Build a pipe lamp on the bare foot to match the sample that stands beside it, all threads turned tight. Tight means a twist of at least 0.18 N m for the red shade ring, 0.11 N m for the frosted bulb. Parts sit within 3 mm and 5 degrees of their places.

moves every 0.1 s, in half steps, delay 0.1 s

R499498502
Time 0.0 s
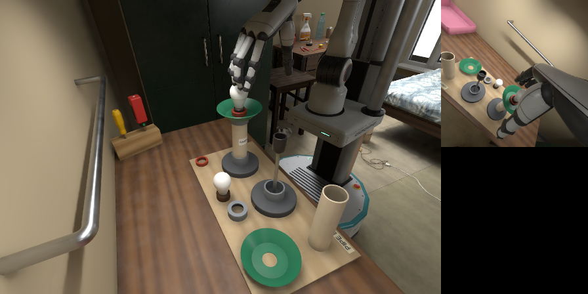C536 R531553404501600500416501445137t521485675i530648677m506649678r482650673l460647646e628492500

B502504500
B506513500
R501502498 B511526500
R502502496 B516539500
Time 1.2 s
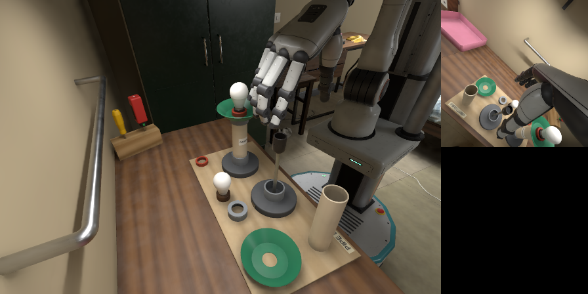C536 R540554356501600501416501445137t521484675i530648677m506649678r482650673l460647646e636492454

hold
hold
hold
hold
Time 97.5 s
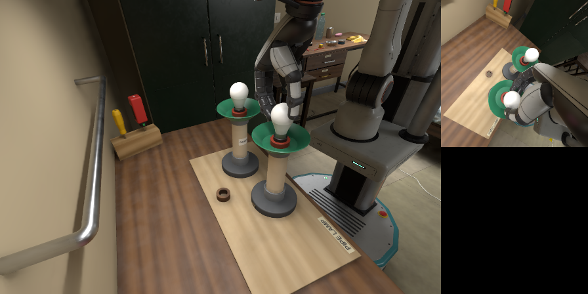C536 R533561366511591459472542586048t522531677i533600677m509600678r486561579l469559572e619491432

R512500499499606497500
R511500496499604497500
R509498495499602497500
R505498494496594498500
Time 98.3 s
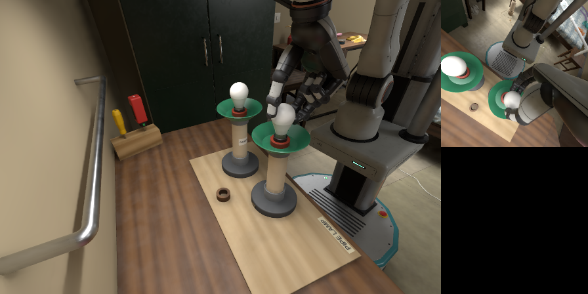C536 R534561366461591486583542538048t521531676i533600677m509601678r486561579l469559572e611493425

hold
R499498502496500500500t501511498i500496499m500495498
Rt500504500i500499500m500498500
Rt500499500i500501500m500501500
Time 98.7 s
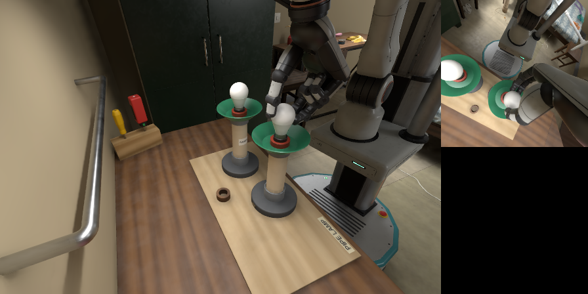C536 R534561366461591486584542535048t521531676i533600677m509601678r486561579l469559572e611493425

Rt500499500m500501500
Rt500498500i500502500m500501500
Rt500497500i500502500m500502500
Rt500496500i500503500m500503500
Rm500503500
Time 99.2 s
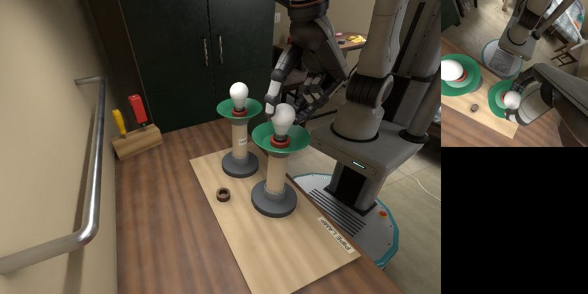C536 R534561366461591486584542534055t521528677i533604677m509604678r486561579l469559572e611493426

Ri500501500r500499502l500499502
Rt501500500r500495505l500500505
R501500503500494500500i500501501r500497508l501498505
R499498506500460500500l501497508
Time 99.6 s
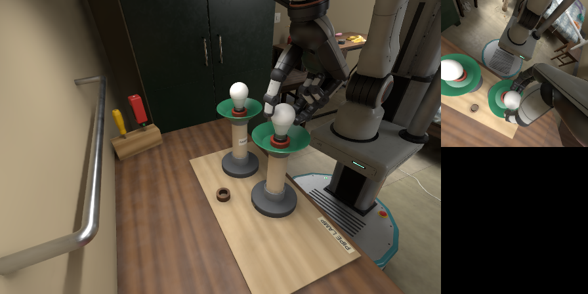C536 R534561366461591485584542534059t521526677i533605677m509606678r486558582l468559575e611493426

R496498509499424497500r500500504
R493498510499406497500r500500503l500500502
R491498509500398500500r500500503l501500502
R490498506500396500500r500500503l501500502
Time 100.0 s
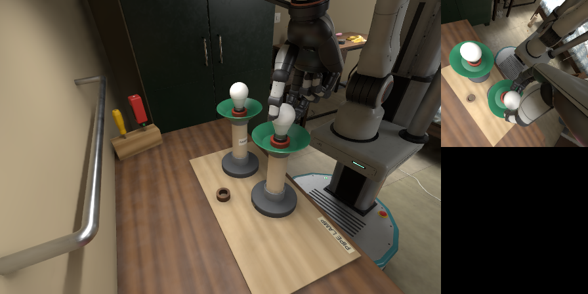C536 R533561366473591468559542569059t521526677i534606678m509606678r486557589l469556582e613492427

R491498505502396501500r500500503
R489500504502394501500r500500503l501499501
R489498499499396502500
R487498498499396502500
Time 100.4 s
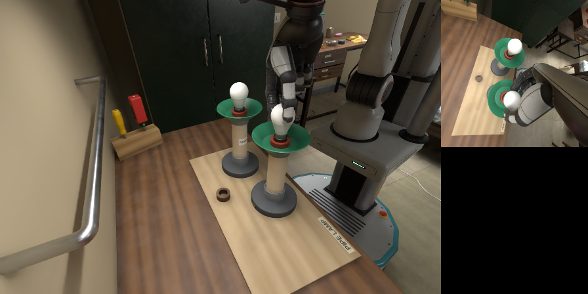C536 R533561366506591458491542590059t521526677i533606678m509606678r486557593l470556584e616491430

R491500496501394503500
R492498494499396502500
R495498493499398502500
R495498491498398504500
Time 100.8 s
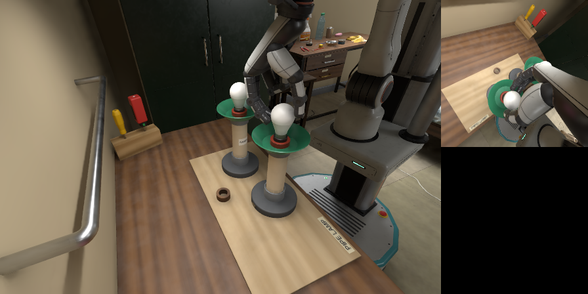C536 R532561366536590475429543555059t521526677i533606678m509606678r486557594l470555584e618491431

R498498490496398503500
R500496491496404503500
R502498492497408501500
R504498491497408501500
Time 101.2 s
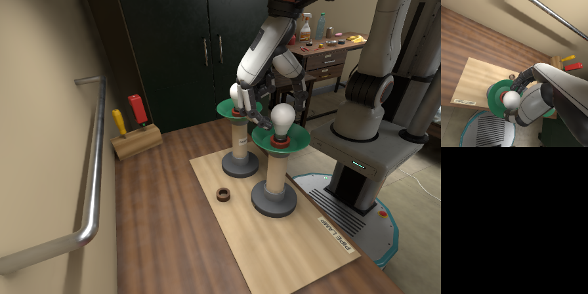C536 R532561365543590507411544489059t521526677i533606678m509606678r486557594l470555584e617491431

R506500492496408500500
R507498495496412500500
R509498495497412501500
R509498495498412499500
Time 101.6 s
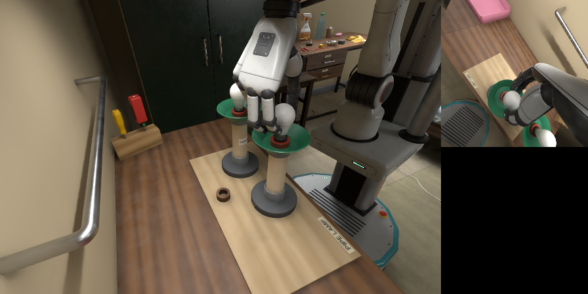C536 R532561365529590532440543433059t521526677i533606678m509606678r486557594l470555584e614492430

R510498498499412497500
R509498500499410497500
R510500503498410499500
R512500503499410497500
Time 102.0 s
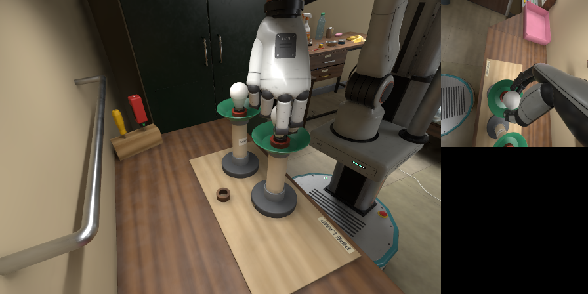C536 R533560364502590543496543410059t521526677i533606678m509606678r486557594l470555584e611492427

R511498505499412497500
R511498505501412498500
R510498507501416498500
R507500508501418498500t500501500i500499500m500499500
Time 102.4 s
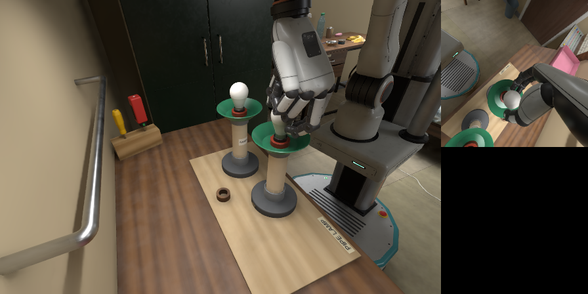C536 R533560365474590534554543428059t521526677i533606678m509606678r486557594l470555584e610493426

R503500508502442496500t500507500i500493500m500494500
R503500504502476496500t500512500i500489500m500488500
Rt500504500i500498500m500498500r500500499
Rt500507499i500498499m500500499r500501497l500501497
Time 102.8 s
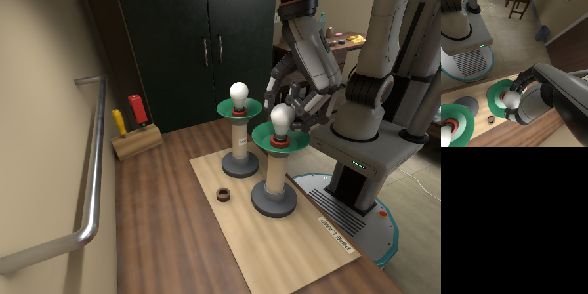C536 R534561365463591519580542457049t522531677i534601679m509601678r486557594l470555584e610493426

Rt501513497i499496498m500498498r500500496l501500496
Rt501513497i499494498m500495498r500500496l501501496
R500498500500524500500t501515497i499491498m500492498r500500496l501501496
R497498496502562501500i499491499r500500496l501501496
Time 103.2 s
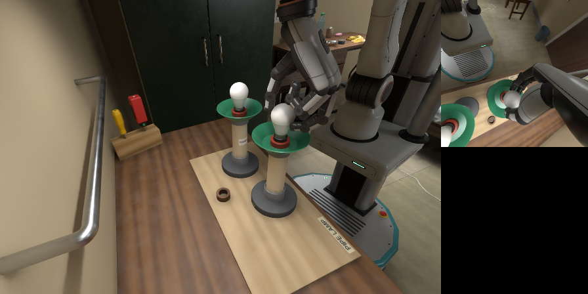C536 R534561365463591520580542457049t522532677i534602678m509602677r486557590l470556581e609493425

R494498495500584500500r500501496l500501497
R493498496500590500500r500501496l500501497
R492498498499592502500r499501496l500501497
R492498498499592502500
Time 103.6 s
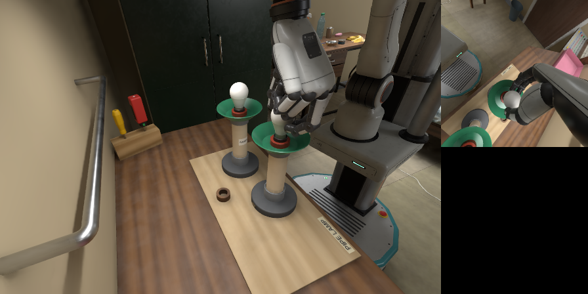C536 R533561364480590538546543422048t521532677i534601678m509601677r486558584l470557576e609493425

R490498502498590504500m500494498r499501497l500501498
R492498503498590504500
R491498505498590504500m500494499r500502498l500501498
R491498505498590504500
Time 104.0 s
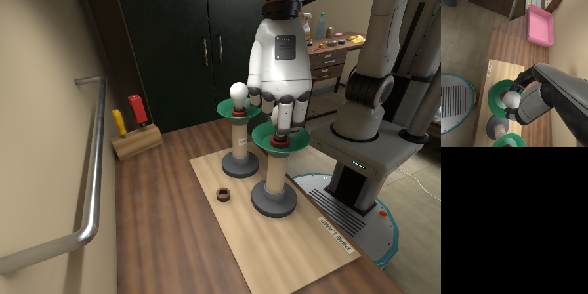C536 R533561364510590543485544411048t521532677i534601678m509601677r486558581l469559573e611492427

R492498507501588503500
R494498508501588503500r500502499
R494498508501590503500
R495498511501592503500
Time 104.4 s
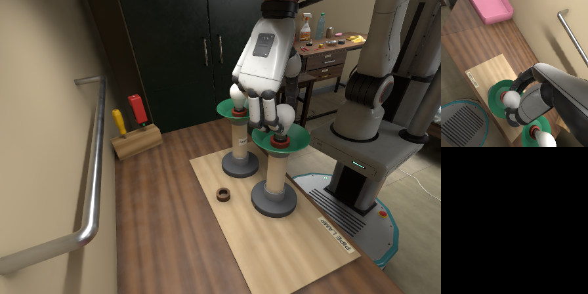C536 R532561365534590527432544441048t521531677i534601678m509600678r486560580l469559572e615492430

R497498512502594501500
R499498511502594501500
R501498512504596502500
R503498513504600500500
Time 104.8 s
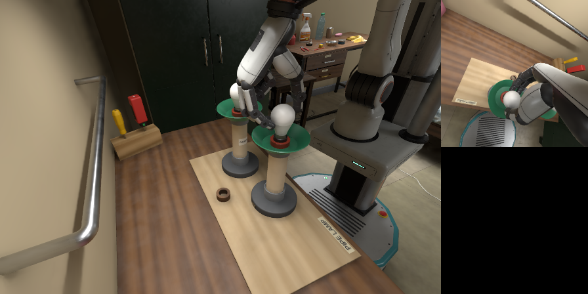C536 R532561365543590498410543501048t521531677i534600678m509600678r486561579l469559572e618491432

R504498511503602499500
R506498510503604499500
R509498509503604499500
R508498506501604498500
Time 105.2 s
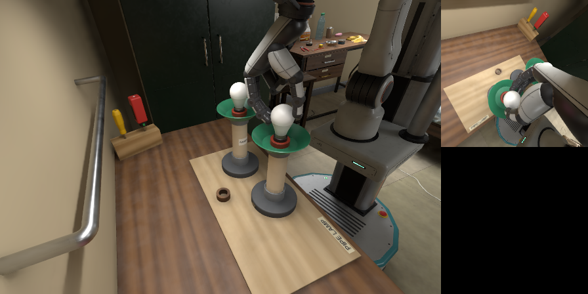C536 R533561366529591469438542566048t521531677i534601678m509600678r486561579l469559572e619491432

R509500504501606498500
R510500503502604496500
R511498501502606496500t504515497
R510498498499604497500
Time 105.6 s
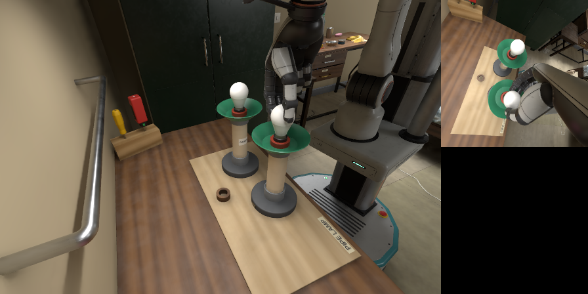C536 R533561366497591458504542591048t520532677i534600678m509601678r486561579l469559572e617491430

R510500498499602497500
R508500497499598497500
R505498494498594499500
R504498495498576499500
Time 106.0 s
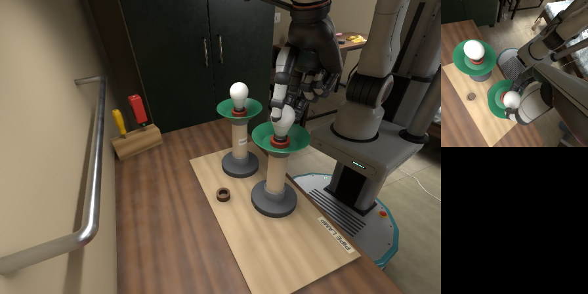C536 R534561366469591473567542562048t521531677i534601678m509601678r486561579l469559572e613492427

R503498499498540499500
R499498502
hold
R500498504498498499500
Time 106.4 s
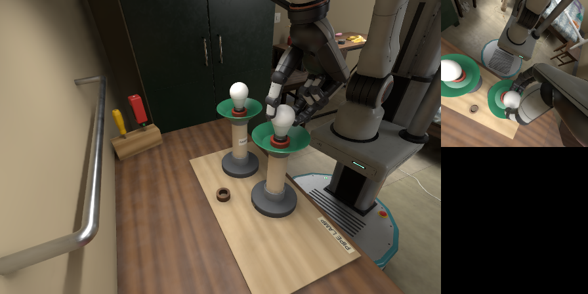C536 R534561365461591486585542534048t521532677i534601678m509601678r486561579l469559572e611493425

hold
Rt502510498i499495499m500496499
Rt500502500i500499500m500499500
Rt500499500i500501500m500501500
Rt500499500i500502500m500502500
R499498502t500499500i500502500m500502500
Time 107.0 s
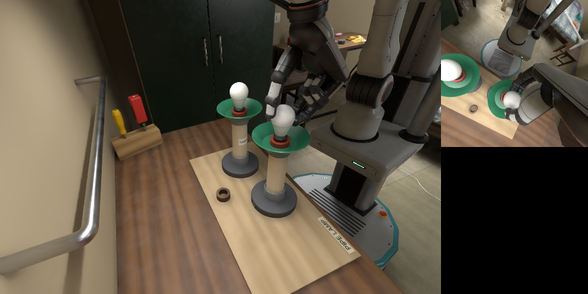C536 R534561366461591485585541534051t521530677i534602678m509602678r486561579l469559572e611493426

Rt500498500i500503500m500502500
Rt500496500i500504500m500504500r500499502l500499502
Rr500495505l501497507
Rt501499500r500497508l501498505
Rr500499505l501497505
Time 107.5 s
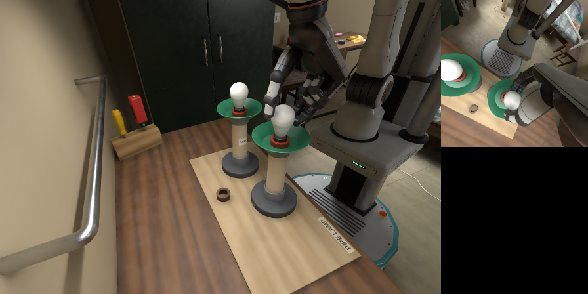C536 R534561366461591485584541534059t521526677i534607678m509606678r486559582l469557575e611493426

R501500503500488500500r500500503l501499506
R499500506500452500500r500500503
R495498511500418500500r500500503l500501504
R493496510500404500500r500500503l500500502
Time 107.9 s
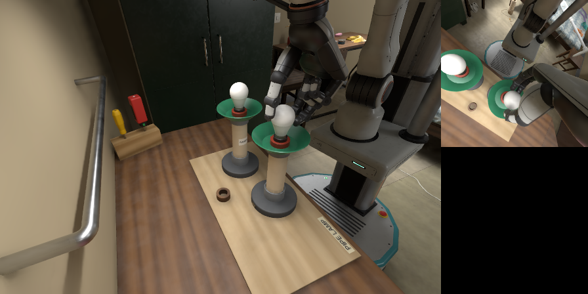C536 R534562366464591479578541547059t522526677i534607678m509607678r486557588l470555582e612492426

R491498509500398500500r500500503
R490500506500398500500r500500503
R489500504502396501500
R488500501502394501500
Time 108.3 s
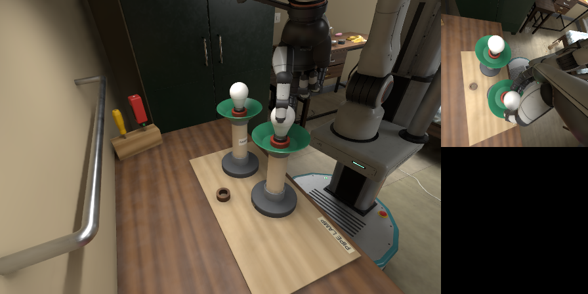C536 R533561366490591459525542587059t522526677i534607678m509607678r486557592l469555584e615492429

R489498499499394502500
R490498497499394502500
R491498496499396502500
R492498494499396502500
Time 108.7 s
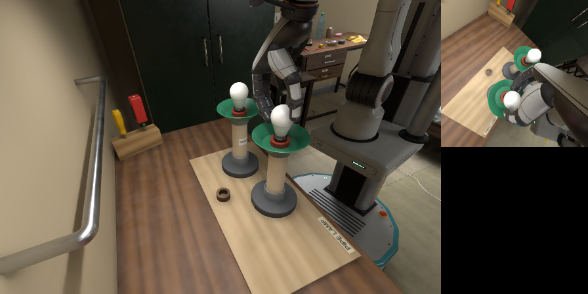C536 R533561366524590464453543577059t522526677i534607678m509607678r486557593l469555584e617491431

R495498493498396504500
R495498491498396504500
R498498490496400503500
R500498491497404501500
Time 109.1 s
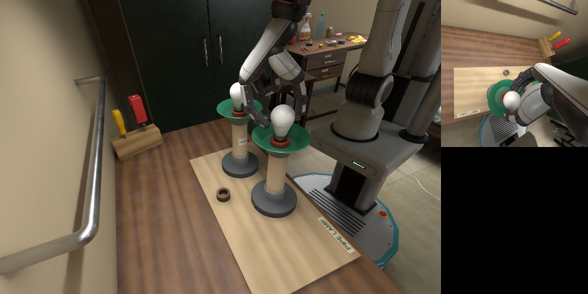C536 R532561365543590492412543520059t522526677i534607678m509607678r486557593l469555584e617491431

R504498491497408501500
R504498491497410501500
R505498494497410501500
R507498495496410500500
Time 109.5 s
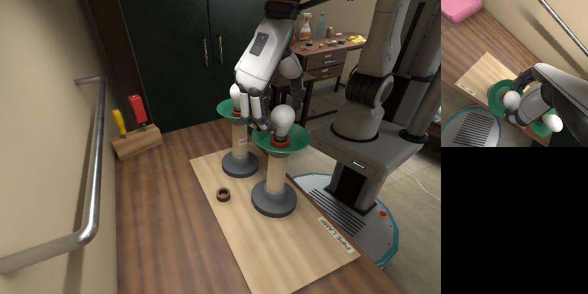C536 R532561365538590523422544456059t522526677i534607678m509607678r486557593l469555584e615492430

R509498495496410500500
R511500496498410499500
R510500498498412499500
R509498500499412497500
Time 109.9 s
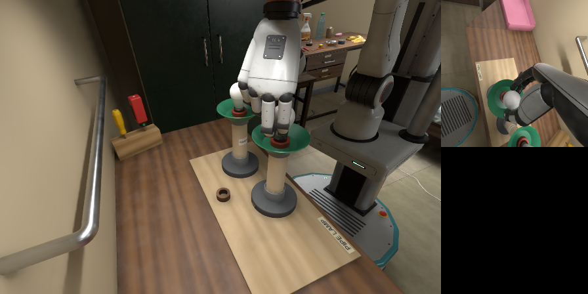C536 R533561364515590541469543416059t522526677i534607678m509607678r486557593l469555584e613492429

R510498503499410497500
R512500503499412497500
R511498505499412497500
R508498506501412498500
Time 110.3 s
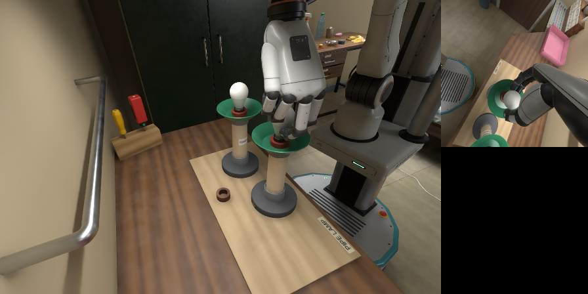C536 R533561365486590540530543415059t522526677i534607678m509607678r486557593l469555584e611493427

R508498506501414498500
R508500506501424498500t500502500i500497500m500498500
R505500507502450496500t500507500i500492500m500492500
R503500504502480496500
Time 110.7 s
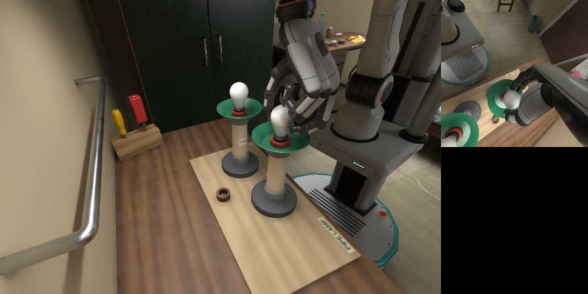C536 R534561365464590523575543450058t522527677i534606678m509606678r486557593l469555584e610493426

R499500502t500505499i500498499m500498499
Rt500509498i499496498m500498498r500500496l501501497
Rt500514497i499494498m500495498l501501496
R502498501500504500500i499493499r500500496
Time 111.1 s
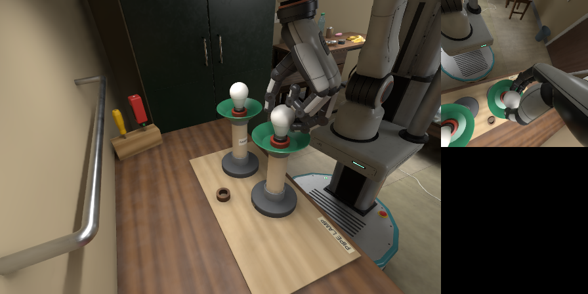C536 R534561365463591520580542457050t522531676i534602678m509602678r486557592l470556583e609493425

R499498497500532500500m500494499r500500496l501501496
R495498496500568500500r499500496
R494500495500586500500t501513498r499501496l501501497
R493500496500590500500r500501496l500501497
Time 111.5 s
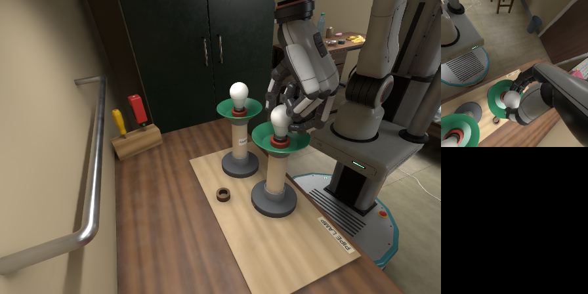C536 R534561365470591529567542439048t522532676i534602678m509601678r486557586l470557578e609493425

R492498498499590502500
R491498500498590504500r500501496l500501497
R491500500498590504500
R490500502498590504500r499502498l500501498
